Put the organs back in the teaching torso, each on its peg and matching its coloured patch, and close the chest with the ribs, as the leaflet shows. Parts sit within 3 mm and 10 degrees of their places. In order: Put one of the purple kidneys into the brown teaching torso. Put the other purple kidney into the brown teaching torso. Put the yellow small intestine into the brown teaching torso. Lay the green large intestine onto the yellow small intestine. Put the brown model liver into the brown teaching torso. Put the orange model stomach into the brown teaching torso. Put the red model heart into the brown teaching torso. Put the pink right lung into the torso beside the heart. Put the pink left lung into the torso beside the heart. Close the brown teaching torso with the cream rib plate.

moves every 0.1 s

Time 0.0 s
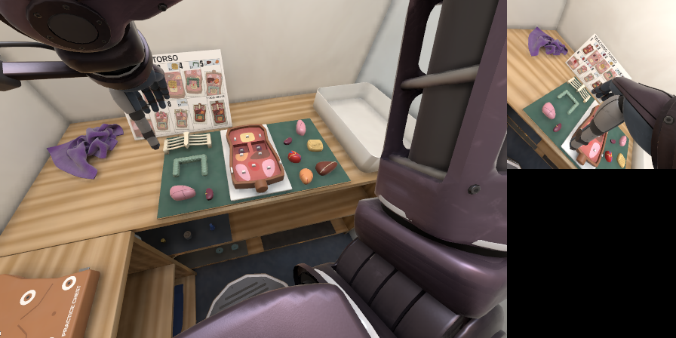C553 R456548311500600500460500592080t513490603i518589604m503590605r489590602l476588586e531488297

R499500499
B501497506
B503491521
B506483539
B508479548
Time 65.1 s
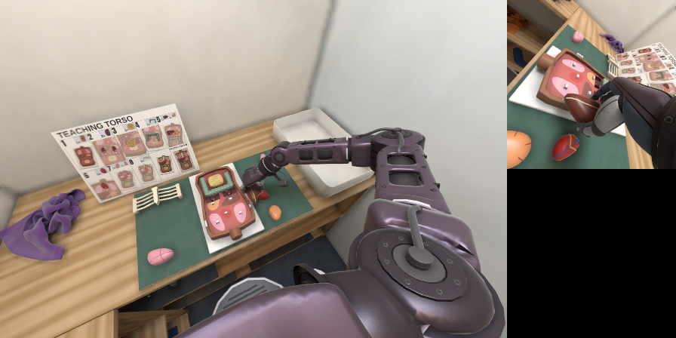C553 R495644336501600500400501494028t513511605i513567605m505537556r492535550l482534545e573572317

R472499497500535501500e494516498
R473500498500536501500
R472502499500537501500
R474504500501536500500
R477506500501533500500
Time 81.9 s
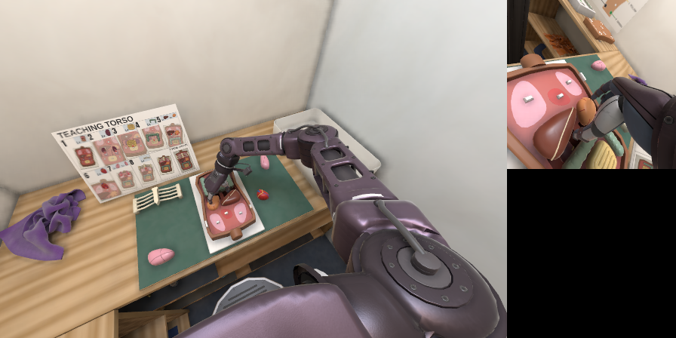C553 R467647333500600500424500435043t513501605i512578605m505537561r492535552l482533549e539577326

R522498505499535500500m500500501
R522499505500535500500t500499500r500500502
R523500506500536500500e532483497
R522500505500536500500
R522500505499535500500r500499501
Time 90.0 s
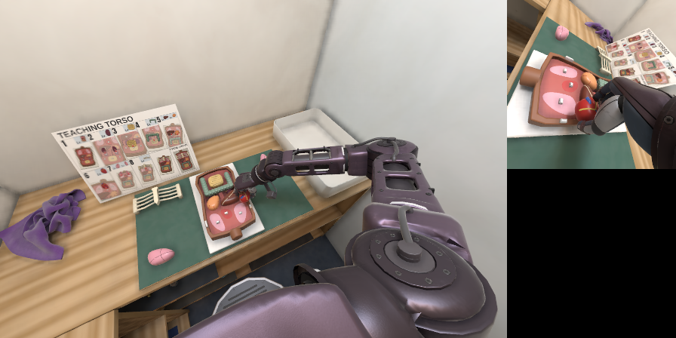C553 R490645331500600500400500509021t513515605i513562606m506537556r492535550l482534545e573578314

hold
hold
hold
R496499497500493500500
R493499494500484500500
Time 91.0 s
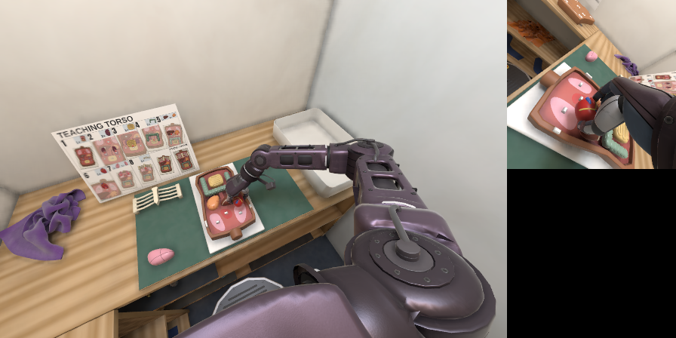C553 R483644326500600500410500457021t513515605i513562606m506537556r492535550l482534545e563582318

R484500489500463500500
R484501489500464500500
R484502489500465500500
R485503489501466500500e460494511
R487506490501469500500e461486512
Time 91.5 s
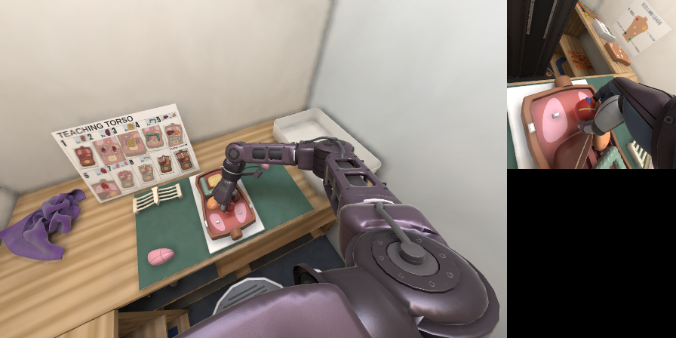C553 R475645321500600499453499412021t513515605i513562606m506537556r492535550l482534545e544584323

R491507493501474500500e466486509
R495508496500479500500e472492505
R498509498500488500500t502507499e482496502
R499510498e490499501
R500509499e495500500
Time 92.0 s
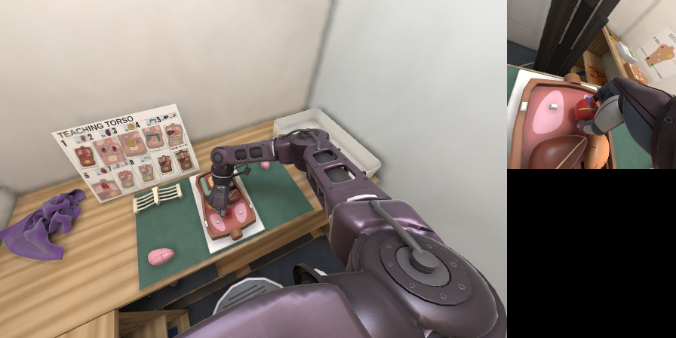C553 R473650319500600500481500402021t514515605i513562606m506537556r492535550l482534545e532580326

R499506499e495499501
R499503499
hold
hold
hold
Rt499507499i500492498
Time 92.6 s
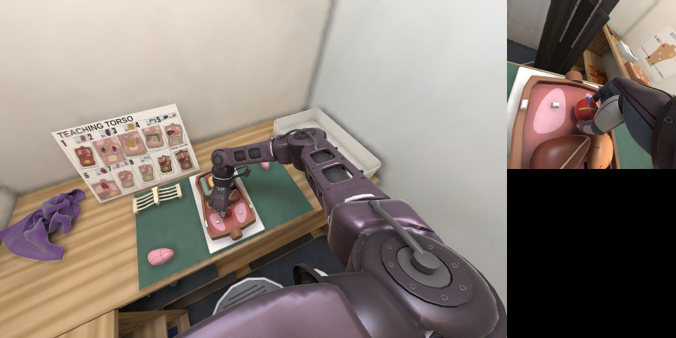C553 R473652319500600500481500402021t514515605i513562606m506537556r492535550l482534545e531579326

R500499499500499500500
hold
hold
hold
R499501499
R499503500500498500500
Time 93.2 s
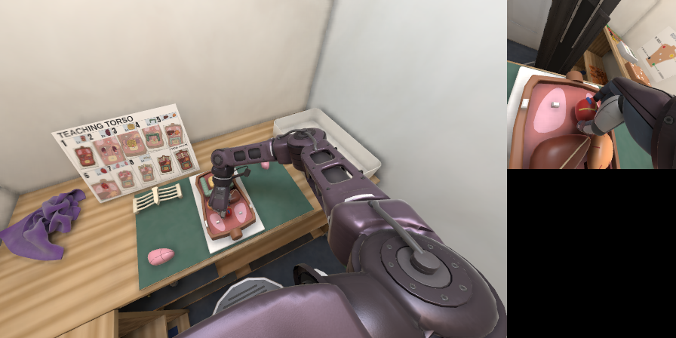C553 R473652320500600500482500402021t513515605i512561605m506537556r492535550l482534545e531579326

R499504501500496501500e494499500
R499504500e494497501
R499503499e496497501
R500503499
R500504499
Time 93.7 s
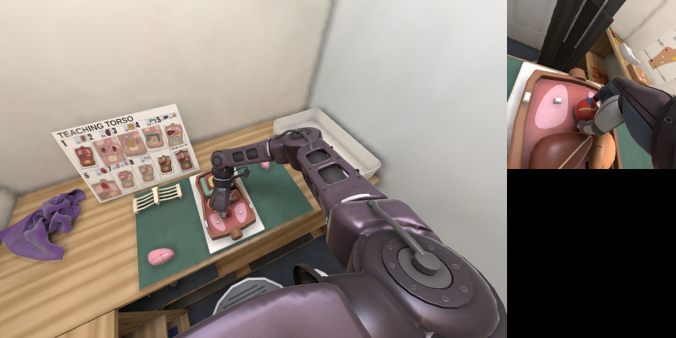C553 R473654320499600499485499401021t513515605i512561605m506537556r492535550l482534545e528579326

R500506499
R499506499
R500504499
hold
Rt499507499i502493499
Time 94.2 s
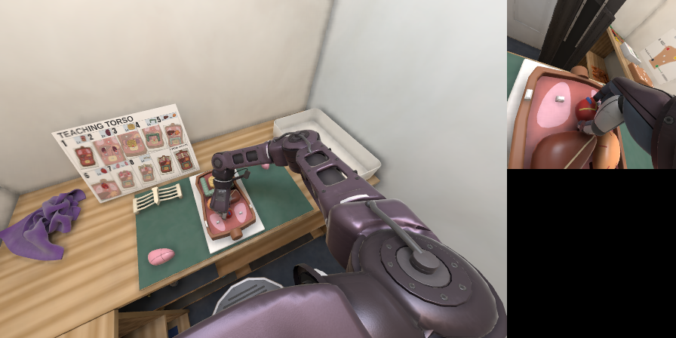C553 R473656320499600500485499401021t513515605i512561605m506537556r492535550l482534545e528581325

hold
R499500499
Rt500505499i501495499
Rt500502500i500498500
Rt500499500i499501500
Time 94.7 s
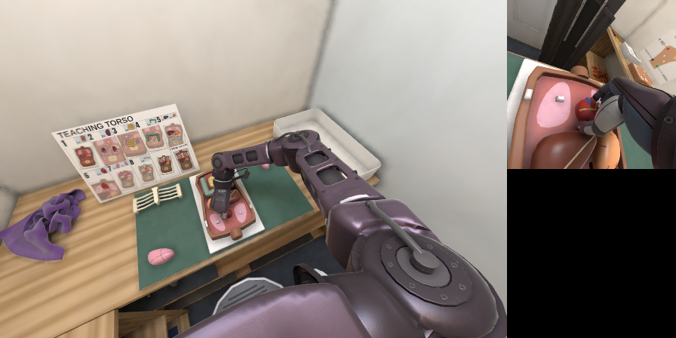C553 R473656320499600500485499401022t512514604i513562605m506537556r492535550l482534545e528581325

R500499499t500497500i499503500
R500496499t501496500i500503500
R499488499
R498480499500501500500t500498500
R494474502500509499500t499500500i500502500m500500501r500500501l500500501
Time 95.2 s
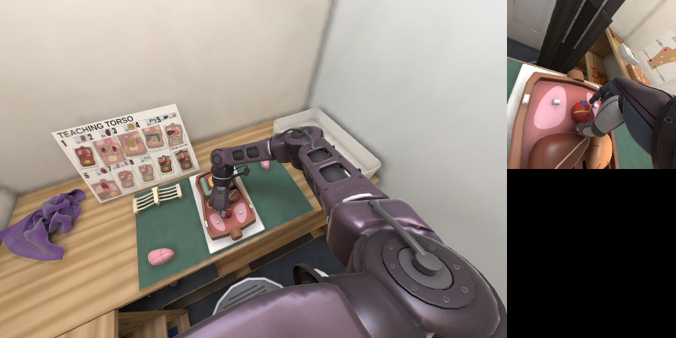C553 R473651320499600500484499401028t513511604i513565605m506537556r492535550l482534545e529578326

R488473505500517499500t500501500m500500503r500499502
R481481509500521499500t500501500m500500505r500498503e500488504
R478492510500521500500l500500501
R479499509500518500500m500500503r500500502l500500501
R484501506500514500500r500500502l500500501
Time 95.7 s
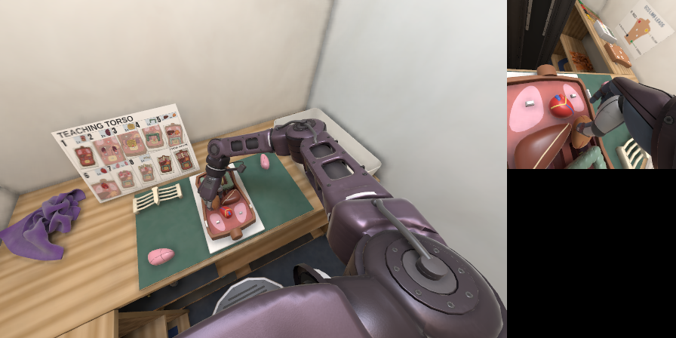C553 R464645324500600500454500411027t513511604i513567605m505537561r492533553l482534547e529574327

R491500503501508500500l500500501
Rr500501502l500499503
hold
hold
B500499503
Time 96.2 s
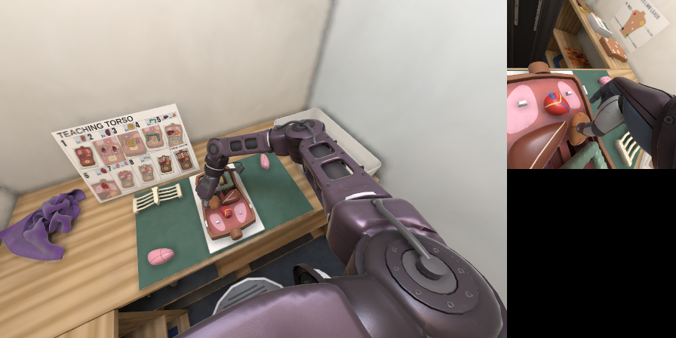C553 R462645326500600500448500414027t513511604i513567605m505537562r492534555l482533550e529574327

B499497511
B498494524
B496490537
B495486550
B495483560
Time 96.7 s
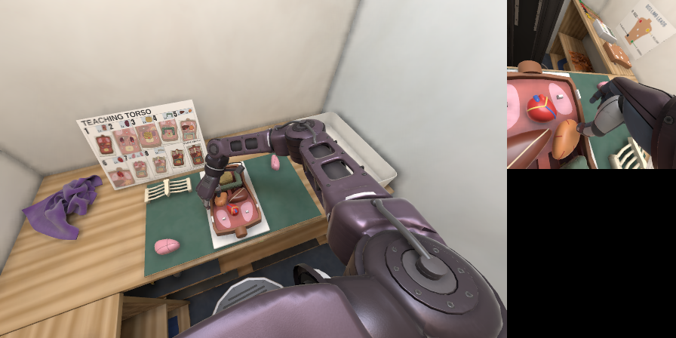C553 R462645326500600500448500414027t513511604i513567605m505537562r492534555l482533550e530574327

B495481568
B494479575
B494478580
B494478581
B494478580
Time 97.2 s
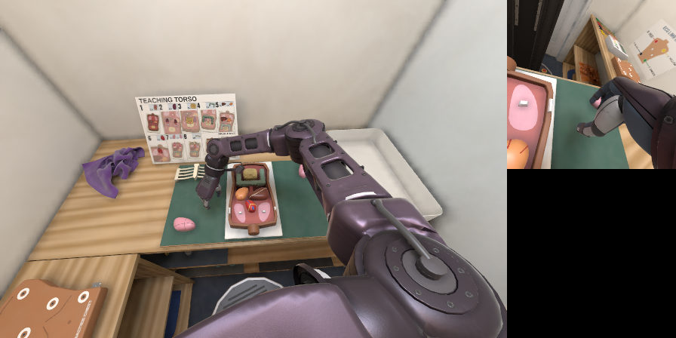C553 R462645326500600500448500414027t513511604i513567605m505537562r492534555l482533550e530574327

B493478579
B494479576
B494481569
B495483560
B496486549
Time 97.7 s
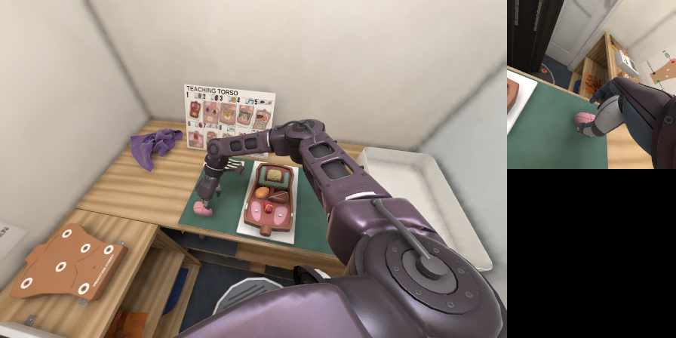C553 R462645326500600500448500414027t513511604i513567605m505537562r492534555l482533550e530574327

B497489539
B498494525
B499497512
hold
hold
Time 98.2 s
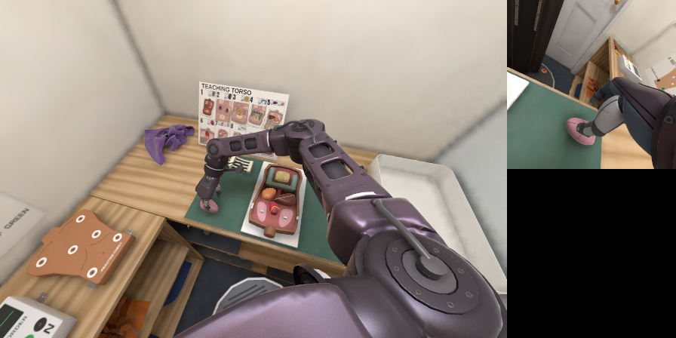C553 R462645326500600500448500414027t513511604i513567605m505537562r492534555l482533550e529574327

hold
hold
hold
R491499503500506500500t500497500i500504500
R483499508500513500500t500489500i500511500
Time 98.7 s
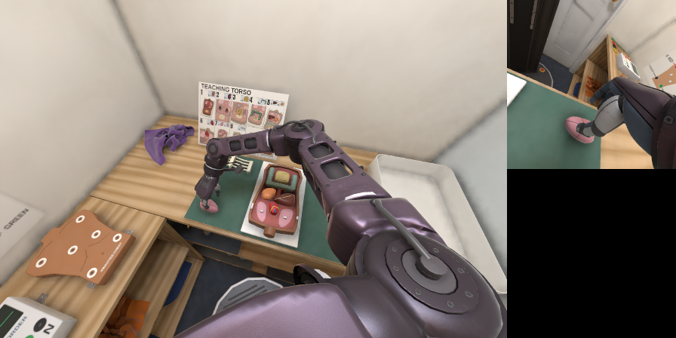C553 R460645327500600500444500417030t513510605i513569605m505537562r492534555l482533550e528575327

R476503511500519500500t500490500
R475509512500521500500
R480517508500521500500
R489521504500518500500
R497519501501511500500
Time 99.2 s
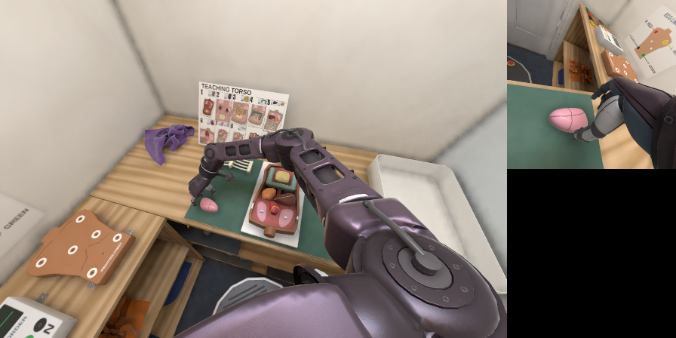C553 R452652331500600499420500440043t513501604i513577605m505537562r492534555l482533550e523579325

R500514499
R500509499
R499506499
R499503498
hold
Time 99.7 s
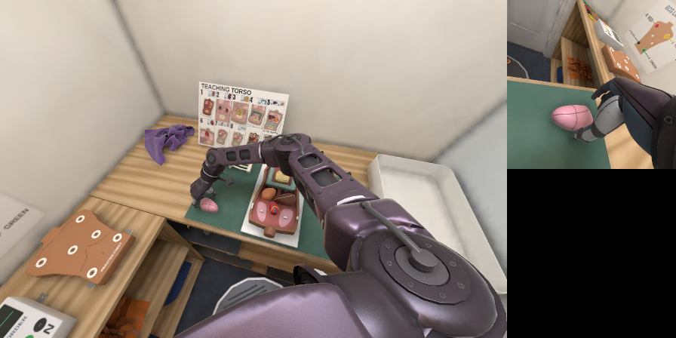C553 R451655331500600500419500441043t513501604i513577605m505537562r492534555l482533550e523582324

hold
hold
R499506499e496502499
R499514499e494506496
R499518499
R500517499500501500500
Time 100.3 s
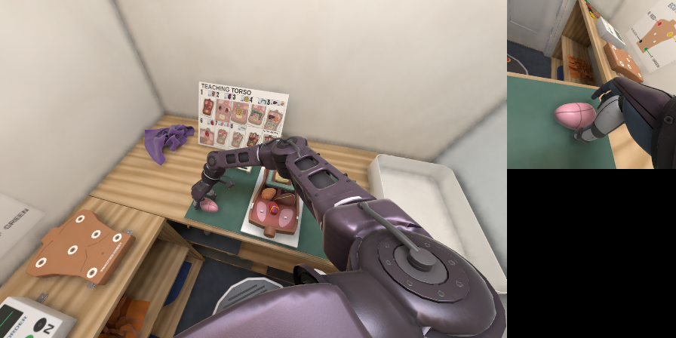C553 R451660331500600500419500441043t513501604i513577605m505537562r492534555l482533550e521584323

R500512499
R500507499
hold
hold
hold
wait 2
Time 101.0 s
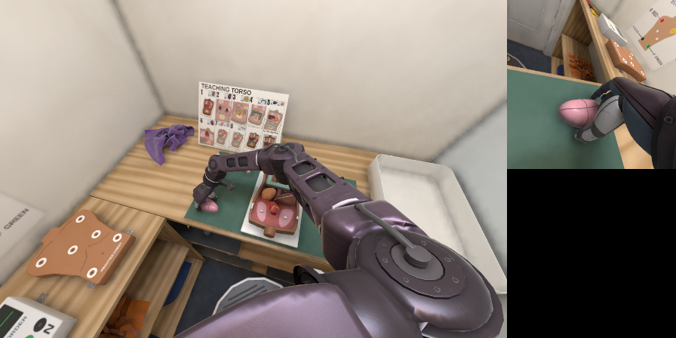C553 R452664331500600500419500442043t513501604i513577605m505537562r492534555l482533550e520587321

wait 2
Rt500505500i500495500
hold
Ri500495500
Rt500504500i500495500
R499499499i500495500
Rt500504500i500495500
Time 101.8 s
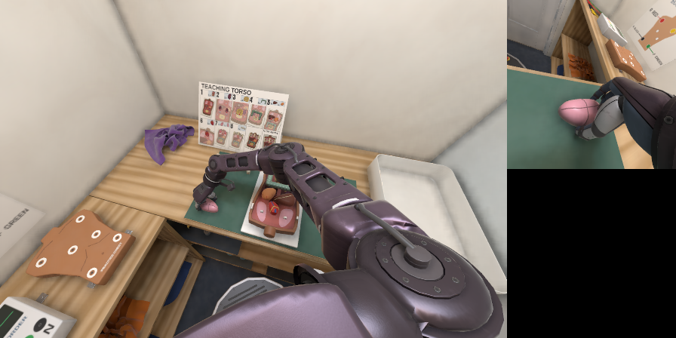C553 R452664331500600500419500442033t513507604i513569605m505537562r492534555l482533550e520587321

Rt500498500i500495500
Rt500503500i500496500
Rt501509500i501492500m500500498r500500498l501500498
Rt501516499i501489499m500500497
R500493499500502500500i501488498r500500497
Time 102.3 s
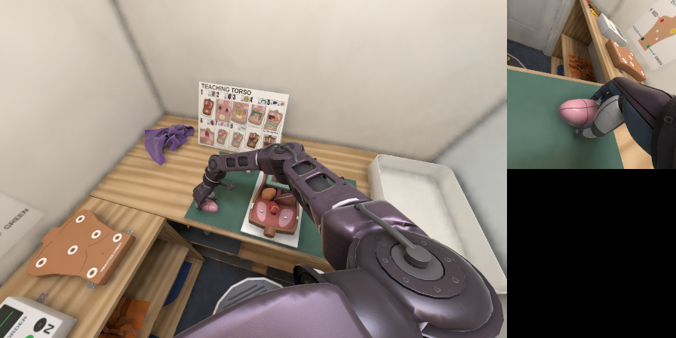C553 R451663331500600500419500442031t513508605i513567606m506537560r492534554l482533549e520587321

R500482499500506500500t500516498i501486497m500500497l501500498
R505469499501513500500t500515498r500500498
R512458497501521500500m500500497r500500498l500500498e535458519
R523458495500525500500i502485498r499500498l500500498e540448518
R534468492499526500500e540448512
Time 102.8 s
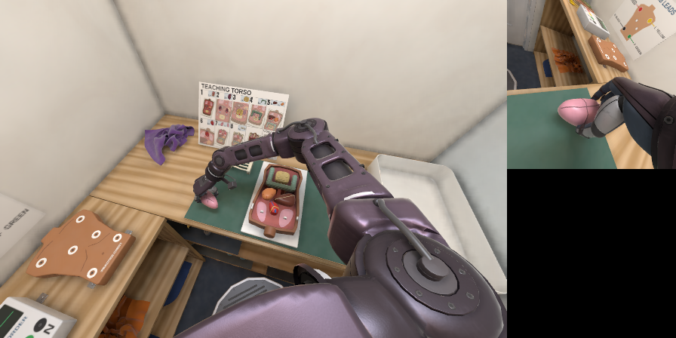C553 R456649331500600502406501465030t513509604i512567605m506537556r492534551l483533546e533571328

R542480490499526500500m500500498r500500498l500500498e537453506
R542489488499523500500e540473499
R539496487498521501500
R539500489499521500500m500501498r500501498l500501499
R547501490499525500500
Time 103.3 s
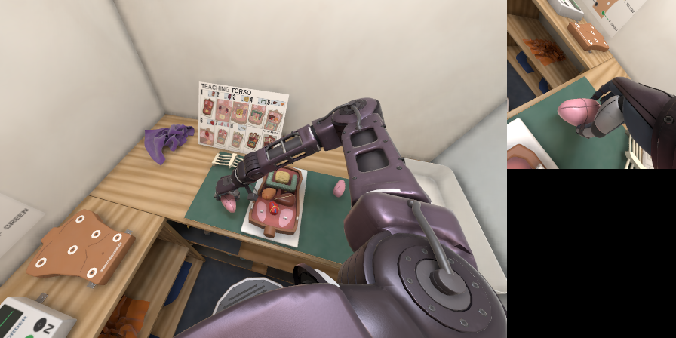C553 R477643326500600500400500504030t513509604i513567605m506537554r492534549l482533544e556563326

R554500490500528500500
R557499490501530500500
R557499490501530500500
R556500489500530500500
R555501489500529500500
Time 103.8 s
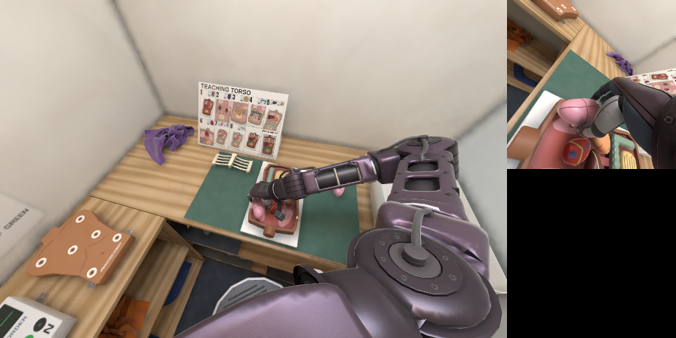C553 R502643322499600500412499548031t513509604i513567605m506538553r492535548l482534543e586570307

R553502490500528499500r499501499l500501499
R547504491500525499500
R535509493500520500500
R523514495500514500500
R511515498499508500500
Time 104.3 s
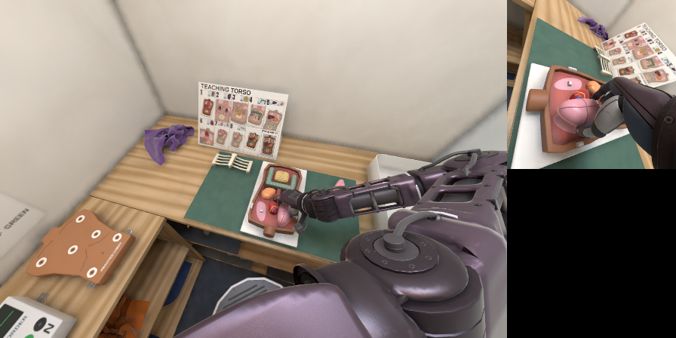C553 R526647318499600501442499581031t513509604i513567605m506538553r491536547l482535542e596565295

R503513499
R499509500
R499506500
hold
hold
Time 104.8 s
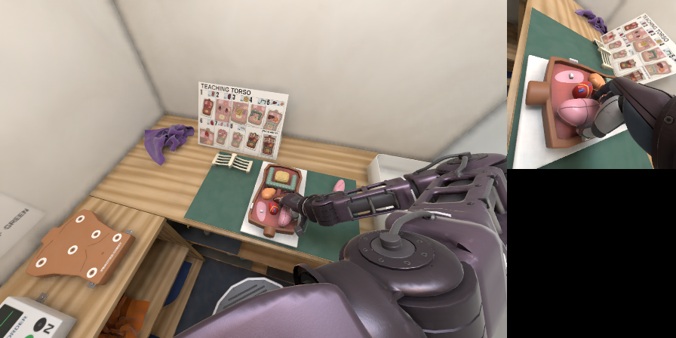C553 R528651318499600500444500583031t513509604i513567605m506538553r491536547l482535542e596567295

hold
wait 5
R498500500
Rt502514499r500501500
hold
hold
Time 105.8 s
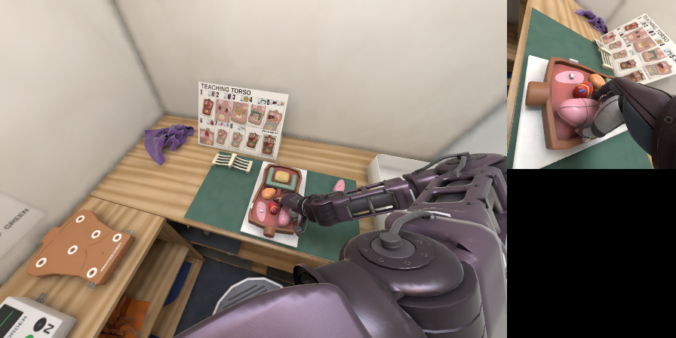C553 R527651318499600500444500583031t514509605i513567605m506538553r491536547l482535542e596568295

hold
R499502501500499500500
R499504502
R499505501500499500500
R499503500
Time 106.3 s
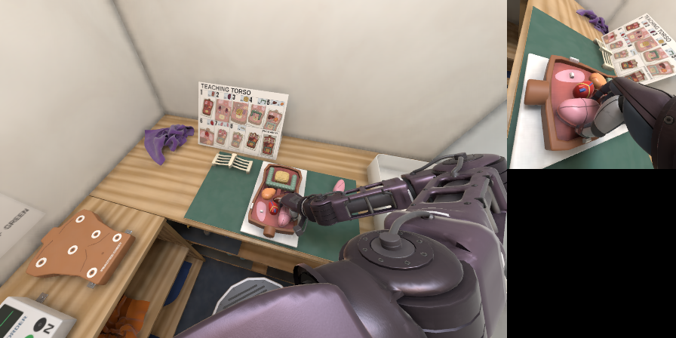C553 R527653318499600500443500582031t514509605i513567605m506538553r491536547l482535542e595568296

R499503500
R499504500t500515498i501486498
R499505500
R499506499
R499506499e497501504
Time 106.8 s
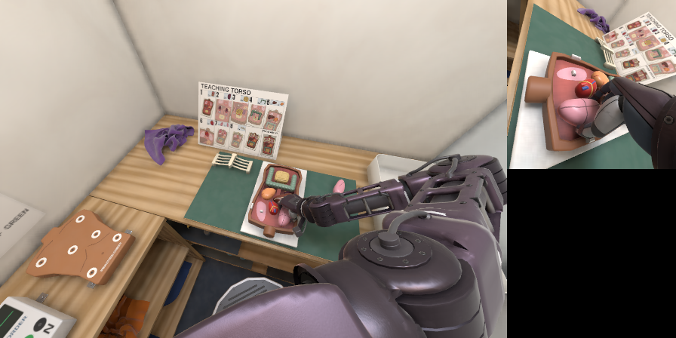C553 R527655318499600500443500582031t513509604i513567605m506538553r491536547l482535542e594570296

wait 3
Rt501511499i501489499
Rt500504500i500496500
R499499500t500499500i500501500
R499497500t500497500i500503500
R499488500t500496500i500503500
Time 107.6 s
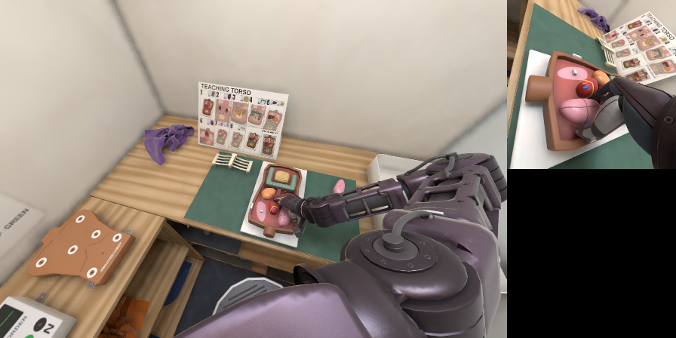C553 R527655318499600500443500582034t513507604i512569605m506538553r491536547l482535542e594569297

R500478500500502500500
R507475504500512500500t500499500i500502500m500499502r500500501l500500501
R514479508500523500500t500501500m500499505r500498503l500499503
R521486512500532500500r500498505l501498505
R526493514500536499500i500501500m500500505r500499503l500499503
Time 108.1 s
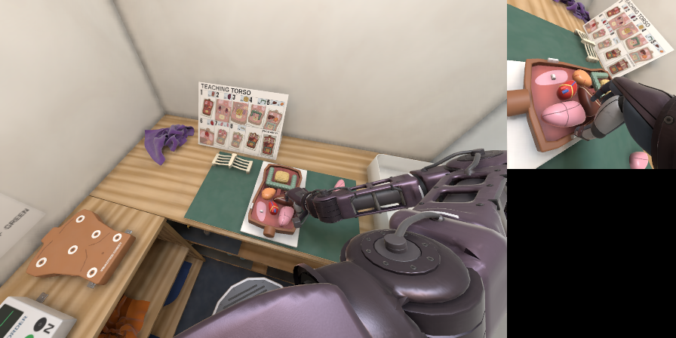C553 R532645321499600500467500594036t513505604i512572605m506537557r491535550l482534545e597564294

R528497515500538499500m500500505r500498503
R529499516500538499500r500499503l500500501
R528500516500538500500
R528500515500537500500l501500501
R525500513500533499500m500500501r500500502l501500501
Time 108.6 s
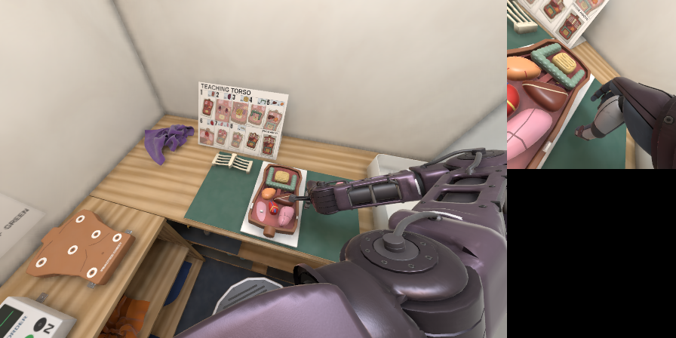C553 R547645329499600500532501595036t513506604i512572605m506537562r491533554l482533548e596565295

R522500513500529499500l500500501
R518500511500526499500l500500501e493495512
R515500509500522499500l500500501e491489516
R513499508501518499500e491486516
R512499507500516499500l501500501e493486513
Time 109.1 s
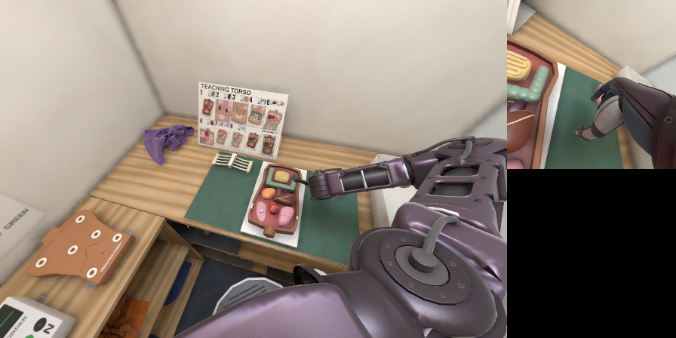C553 R557645334500600500569500573036t513506604i512573605m506537563r491533556l482533549e593562300

R512498507500516500500e493490510
R516499508500521500500e493490510
R522500511500529499500e492491511
R526499515500535499500e490493512
R528499516500537500500e491495510
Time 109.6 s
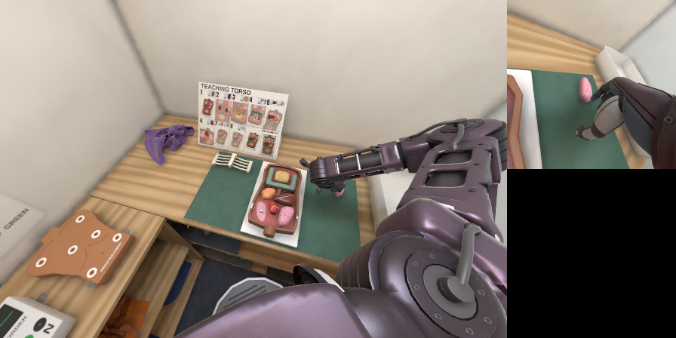C553 R567645340500600501593500537036t513506604i512573605m506537563r491533556l482533550e589557306

R528500516500537500500
R528500515500537500500
R528501514499538499500
R528502514499537499500
R526506514500536500500
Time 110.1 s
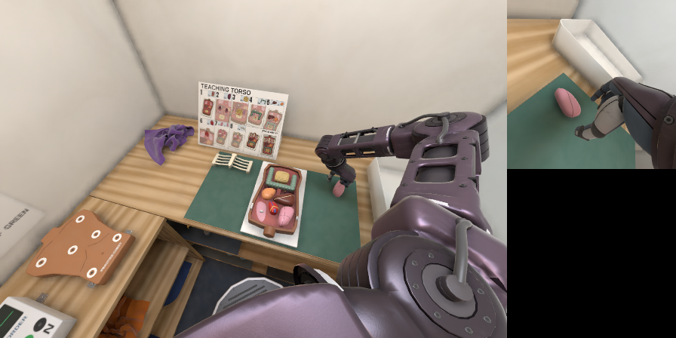C553 R580645347500600500598500478036t513506604i512573605m506537563r491533556l482533550e584558311

R523509513501534500500
R517513509500530500500e479515514
R511515505500524499500
R505514502501516499500
R502513500
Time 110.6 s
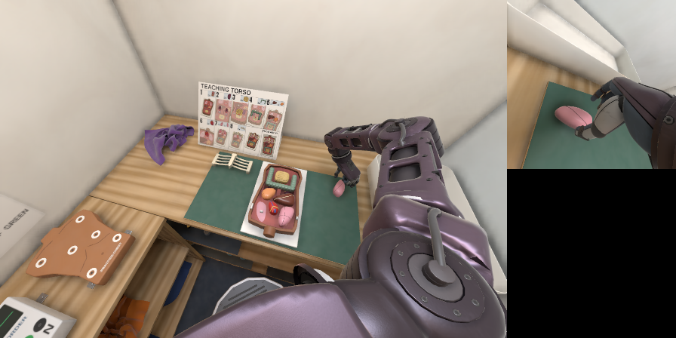C553 R590652352500600500572500431036t513506604i512573605m506537563r491533556l482533550e575565316

R500509499
R499507499500500500500
hold
R499501499
hold
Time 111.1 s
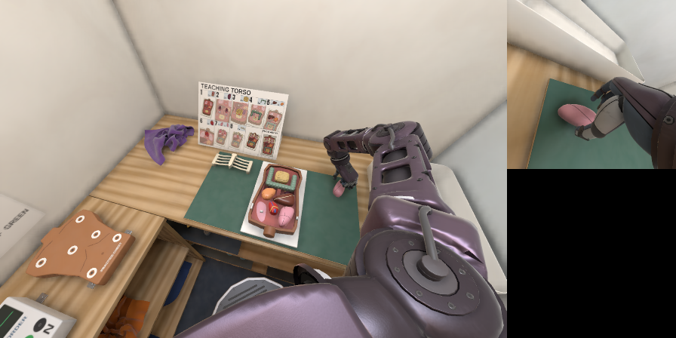C553 R589656352500600500571500430036t513506604i512573605m506537563r491533556l482533550e573568317

hold
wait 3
R500498498
hold
hold
hold
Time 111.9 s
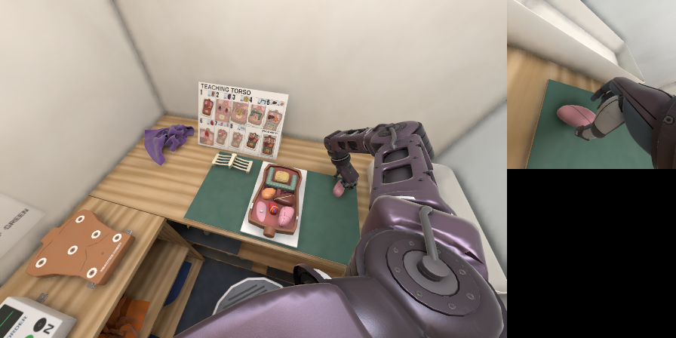C553 R590655352500600500571500430036t513506604i512573605m506537563r491533556l482533550e574568317

R499507499t500502500i500499500
R499514498t500506500i500494500m500500499r500501499
R499518498t500501500i500499500m499500500r500501500
R499517499
R499512499t500499500i500502500
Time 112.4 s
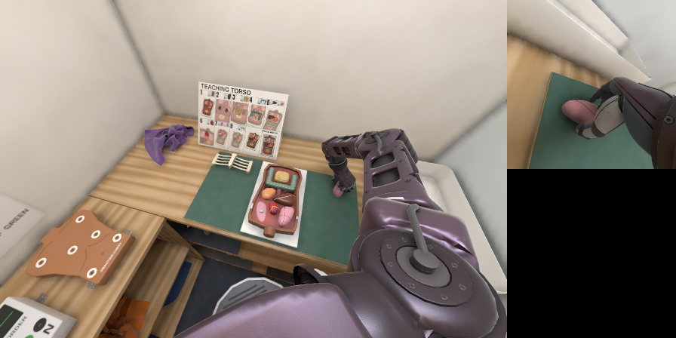C553 R590662351500600500571500430033t513508604i512570605m505537562r492534556l482533550e570573317

R499506499
Rm501500500
hold
hold
Rt500505500i500495500
hold
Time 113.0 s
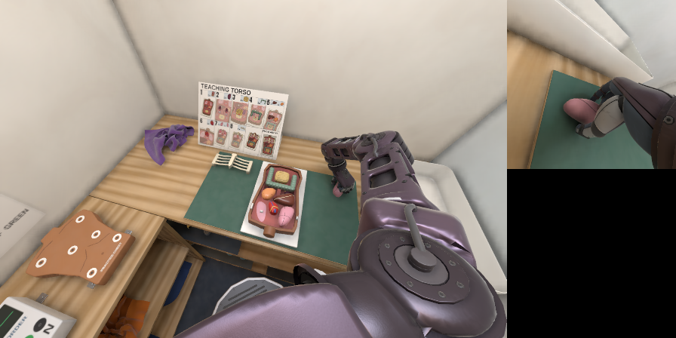C553 R590664351500600500571500430030t513510604i512569605m506537562r492534556l482533550e569575318

Rt500505500i500495500
Rt500504500i500495500
Rt500504500i500495500
Rt500504500i500495500
Rt499500500i501498500
Rt500504499i501494499m500500499r500500499
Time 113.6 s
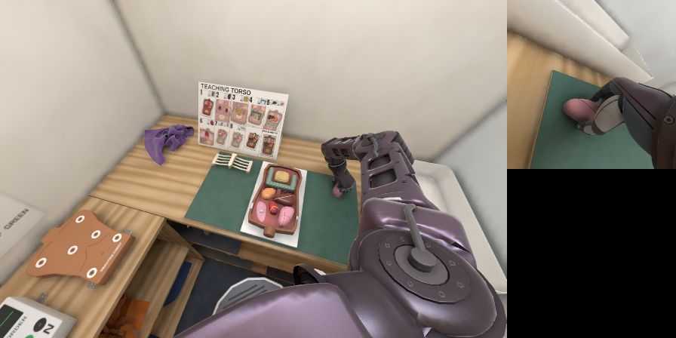C553 R590664351500600500571500430023t513515605i512563606m506537562r492534556l482533550e569575318

Rt500508498i501491498m500500497r500500497l500500498
Rt501509499
R500495499500497500500t501509499i501492499m500500497
R500486499500492500500t501508499i501493499m500500497r500500498l500500498
R498477498500484500500t500505500i500496500r500500498
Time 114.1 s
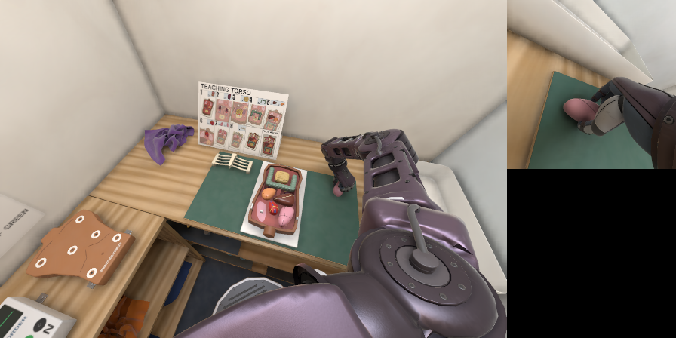C553 R590662351500600500574500433021t513515604i513562605m506537558r492534553l482533547e571572317

R496470497500476500500t500504500m500500498r500500498l500500498e525466492
R492468495500470500500t500505499i500495499r500501498l500501499e526466489
R487468493500466500500t500507499i501492499
R480472490500464500500t500508499i501491499m500500499l500501499
R474478487500464500500t500509499r500501499
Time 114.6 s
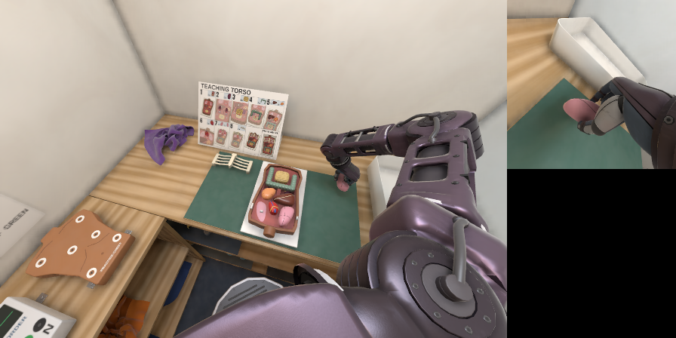C553 R585647349500600500598500479021t513515604i512562605m506537556r492535550l482534545e585557310

R469486485500465500500t501510498i501490498m500501498r500501498l500500498
R466493483499464500500
R466498483499464500500m500501498e511504487
R466499484500464501500r500500499e510508487
R466499484500465501500e509508488
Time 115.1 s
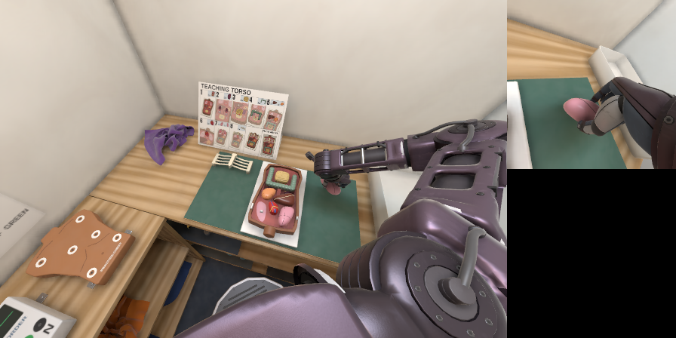C553 R571643342500600500593500536022t513515604i512561605m506538554r492536548l482534544e591557303

R466499484500465501500
R466500483500465500500
R466500484500464500500
R466500484500465500500e506505492
R467500484500465501500
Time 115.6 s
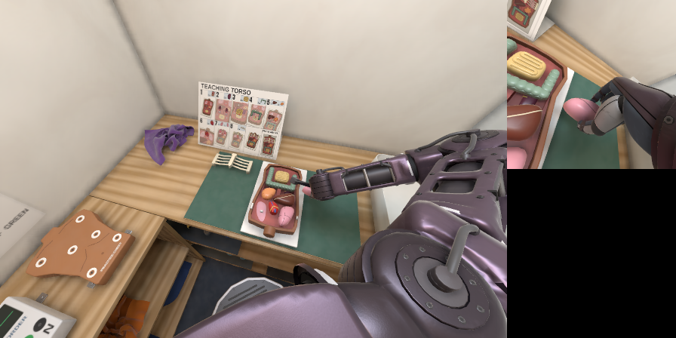C553 R553643335500600500555500584022t514515604i512562605m506538553r492536548l482534543e594560300

R467500484500465501500
R466499484500464501500t499509499l500501500
R466499483500464500500
R466500484500464500500
R466500484500464500500
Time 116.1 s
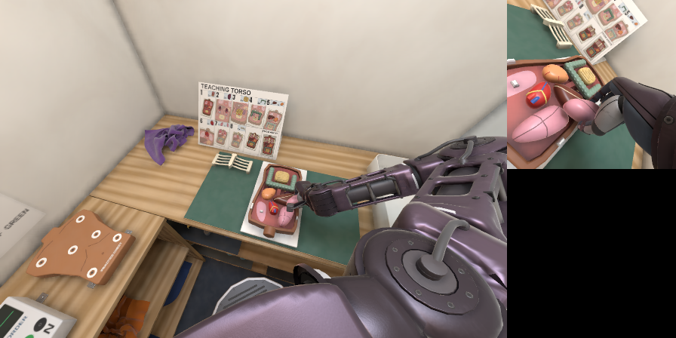C553 R535643326500600500489500599022t513515604i512561605m506538553r492536548l481535543e594561299

R466499484500465501500
R466499484500464501500
R466500484500464500500e495505505
R466500484500464500500
R466500484500465500500
